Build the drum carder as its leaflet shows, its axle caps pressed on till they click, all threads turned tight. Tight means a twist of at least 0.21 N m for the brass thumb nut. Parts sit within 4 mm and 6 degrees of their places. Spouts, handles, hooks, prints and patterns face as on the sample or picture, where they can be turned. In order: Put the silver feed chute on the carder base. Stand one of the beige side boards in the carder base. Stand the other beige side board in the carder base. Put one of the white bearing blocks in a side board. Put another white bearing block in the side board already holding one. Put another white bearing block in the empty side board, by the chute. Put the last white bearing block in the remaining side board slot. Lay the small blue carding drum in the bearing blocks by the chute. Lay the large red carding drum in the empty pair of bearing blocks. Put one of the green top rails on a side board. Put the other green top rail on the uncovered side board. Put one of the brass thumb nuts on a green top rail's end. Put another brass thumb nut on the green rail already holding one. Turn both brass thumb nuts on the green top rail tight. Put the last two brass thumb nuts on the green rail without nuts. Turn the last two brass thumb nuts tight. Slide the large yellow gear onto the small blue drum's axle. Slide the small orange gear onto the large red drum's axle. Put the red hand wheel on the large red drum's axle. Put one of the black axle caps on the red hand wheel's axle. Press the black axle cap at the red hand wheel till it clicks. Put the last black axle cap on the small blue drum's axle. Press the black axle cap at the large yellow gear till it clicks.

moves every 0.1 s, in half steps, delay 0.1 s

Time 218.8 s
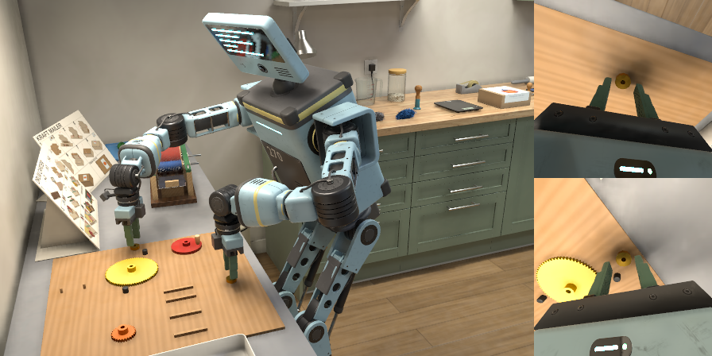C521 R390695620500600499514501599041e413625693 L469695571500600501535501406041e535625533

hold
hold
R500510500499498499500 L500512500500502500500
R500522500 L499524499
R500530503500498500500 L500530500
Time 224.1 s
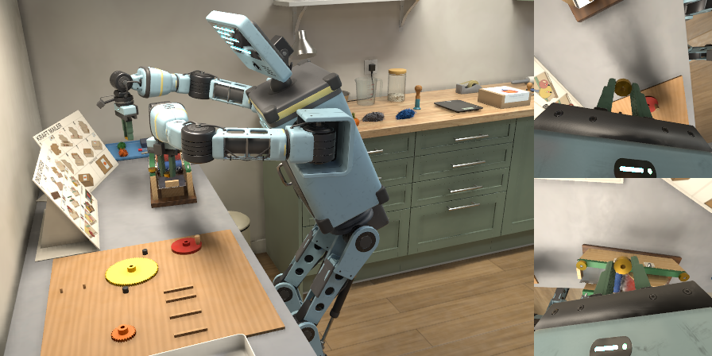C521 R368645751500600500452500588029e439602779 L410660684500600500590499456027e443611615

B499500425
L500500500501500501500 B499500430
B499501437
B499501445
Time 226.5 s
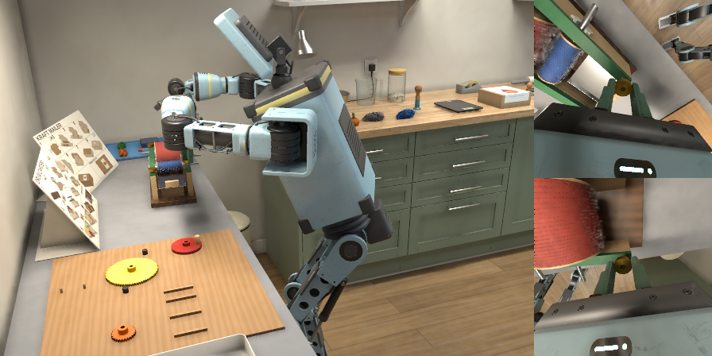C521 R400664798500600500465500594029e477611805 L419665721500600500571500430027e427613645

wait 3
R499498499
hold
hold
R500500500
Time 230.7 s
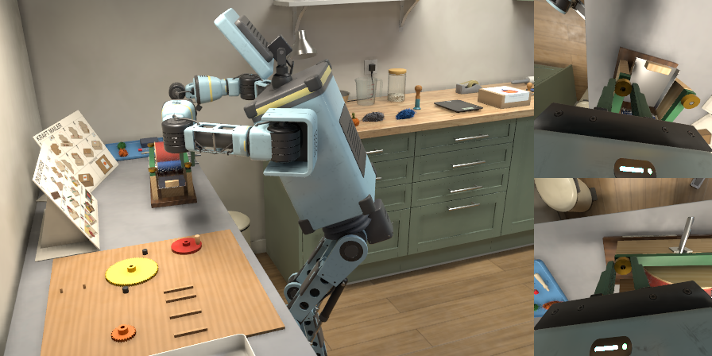C521 R400669798500600500542500409027e477612805 L419669721500600501403500475027e427615644

R499500499499486501500 L501500501500486500500
R499498499500452500500 L501500501500452500500
R500498500500416500500 L500498500500416500500
R499500499500398500500 L499500499500398500500
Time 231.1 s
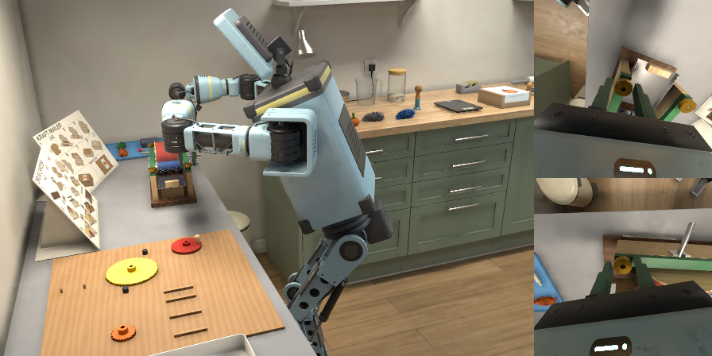C521 R400669798500600500563500422037e477612805 L419669722500600501412500452037e427615645

R500502500500396500500 L499500499500394500500
R500500500500394500500e500496500 L500500500500394500500
R500500500500394500500 L500500500501394501500
R501500499500394500500 L500500500501394501500
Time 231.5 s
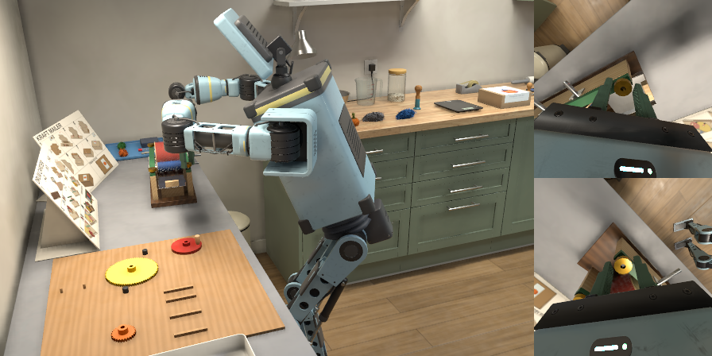C521 R400669798500600500600500498037e477612805 L419669722499600500481500402037e427615645

R501502499500394500500 L500502500501396499500
R500500500500394500500 L500500500501396499500
R500500500500396500500 L500500500500394500500
R500500500500396500500 L500500500501394501500
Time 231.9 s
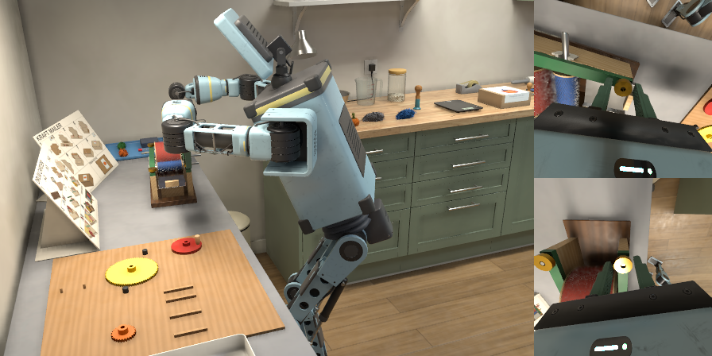C521 R400669798500600500579500562037e477613805 L419669721500600500547500412037e427616645

R500500500500394500500 L500500500501394501500
R500500500500394500500e500494500 L500500500500394500500
R500500500500394500500 L500500500500394500500
R500500500500394500500 L500500500500394500500
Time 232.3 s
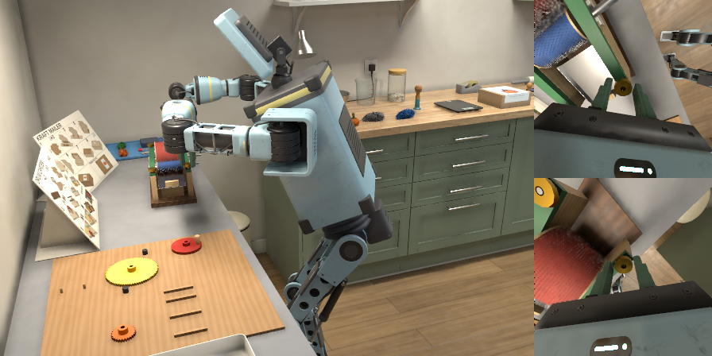C521 R400669798500600500513500599037e477612805 L419669721500600500596500470037e427616645

R501502501499394499500 L500500500501394501500
R501500501499396499500 L500500500503396500500
R500500500500396500500 L500500500503396500500
R500500500500394500500 L500500500500394500500
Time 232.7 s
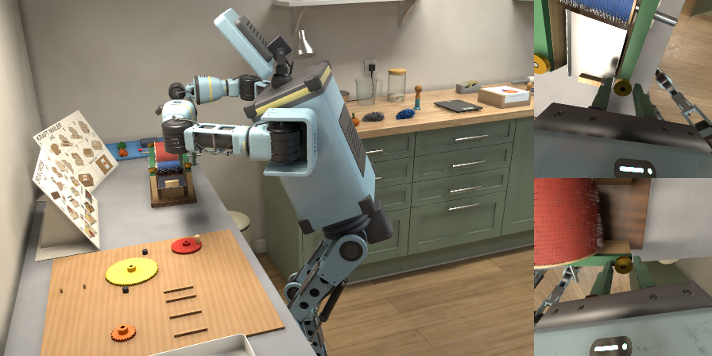C521 R400669798500600500432500573037e477613805 L419669721500600501584500554037e427616644

R500500500500394500500 L501500501500394500500
R501500501500394500500 L501500501500394500500
R500500500500394500500 L500500500500394500500
R499500501499394499500e501494499 L500500500500394500500
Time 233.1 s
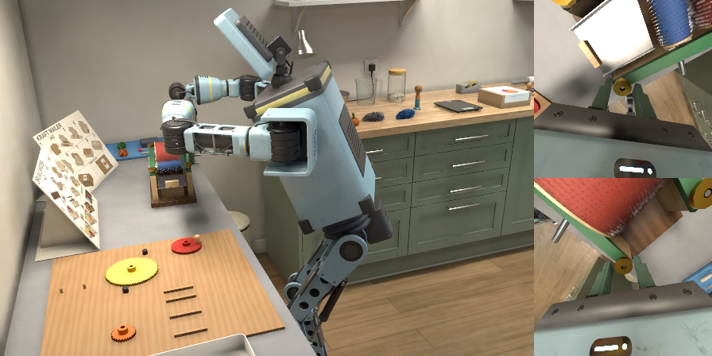C521 R400669798500600501401500514037e478614806 L419669722500600500530500595037e427617645

R499500501499396499500 L500502500501396501500
R500500500500396500500 L500502500501396501500e500494497
R500500500500394500500 L500500500500394500500
R500500500500394500500 L500498500501394499500
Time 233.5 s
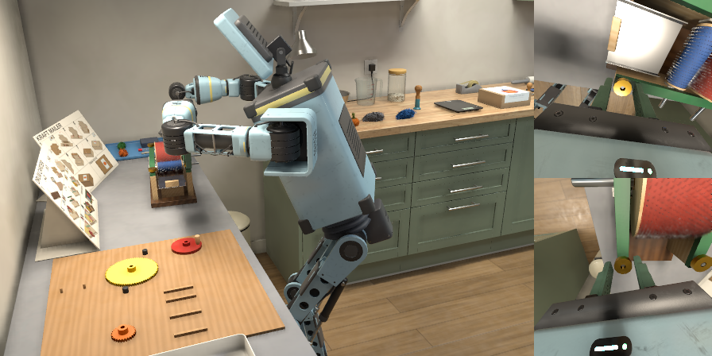C521 R400668798500600500426500433037e478613806 L419669722499600500446499584037e427616645

R500502500500402500481 L500500500501402499481
R500500500500442500500 L499500499500442500500
R500500500500490500500 L500500500500490500500
R500500500500544500500 L501500501500544500500
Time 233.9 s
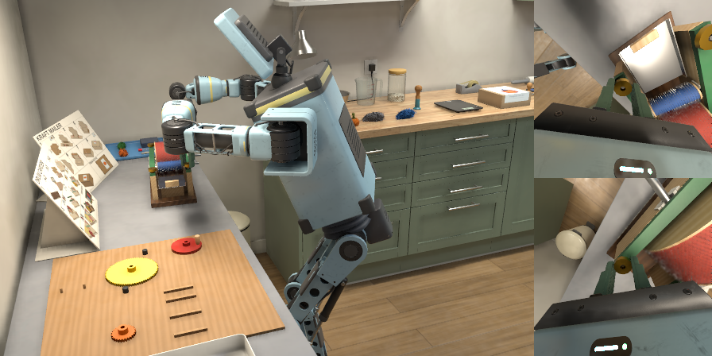C521 R400669798499600500462500407027e478613806 L419669721500600501415500553027e427616645

R500500500500586500500 L500500500500586500500
R500500500500604500500 L500500500500604500500
R500500500500606500500 L500500500500606500500
R500500500500606500500 L500500500499606501500
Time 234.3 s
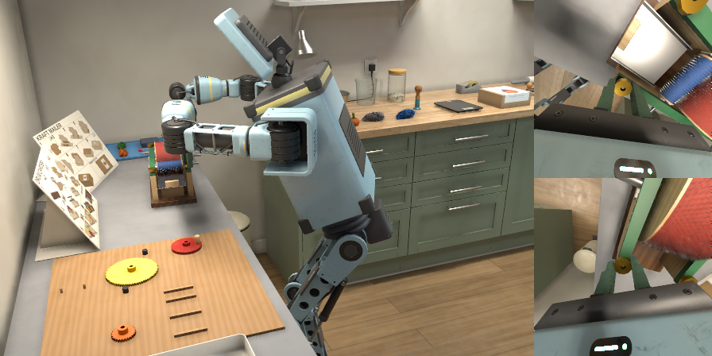C521 R400669798500600500411500454027e478614806 L419669721500600501470499595027e427616644

R501500499500606500500e500494500 L500500500499606501500
R501500499500606500500 L500500500500606500500
R501500499500604500500 L500500500499606499500
R501500499500604500500 L500500500497606500500
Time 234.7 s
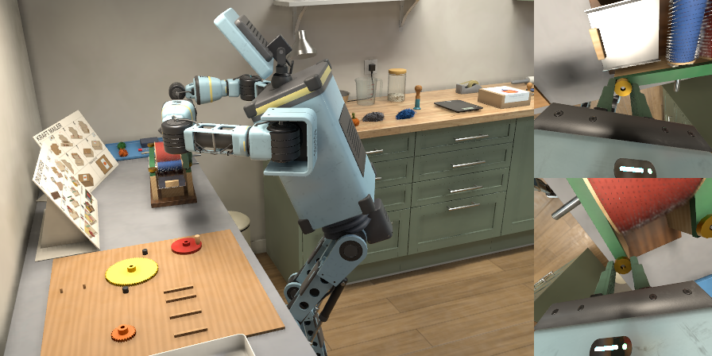C521 R400669798500600500404500529027e478613805 L419669721500600501546499589027e427616644

R501500499500606500500 L500500500499604501500
R501500499500606500500 L500500500499604501500
R501500499500606500500 L500500500499606501500
R501500499500606500500e500494500 L500500500499606501500
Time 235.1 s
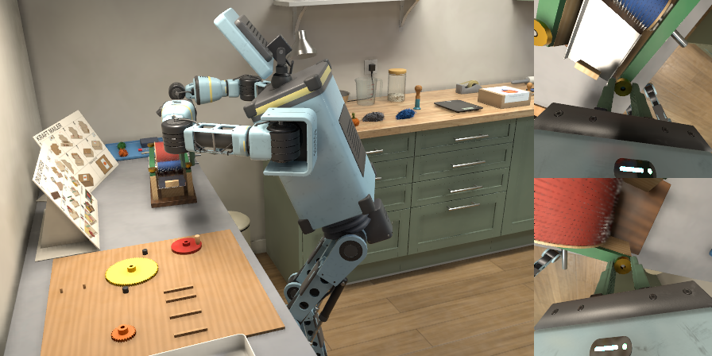C521 R400669798500600500445500583027e477614805 L419669721500600500591500541027e427616644

R501500499500606500500 L500500500499606501500
R500500497500606500500 L500500500499606501500
R500500497500606500500 L500500500499606501500
R500500497500606500500 L500500500500606500500
